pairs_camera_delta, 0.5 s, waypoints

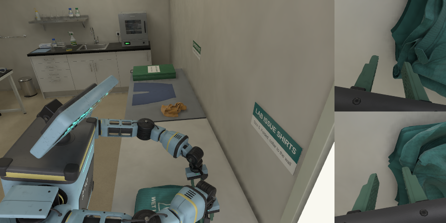R 183 503 999, 12 82 55, -98 18 -5, 40. L 168 408 1168, 13 89 44, -98 17 -5, 39. Base. Camera 1042, -3 -87 -50

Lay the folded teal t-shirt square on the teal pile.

R: position x=+2 y=+0 z=+0 rotation rx=+0.3 ry=+0.3 rz=-0.6 | L: position x=+2 y=+0 z=-1 rotation rx=+0.3 ry=+0.3 rz=-0.6 | base forward=+0 left=+0 turn_left=+0.0
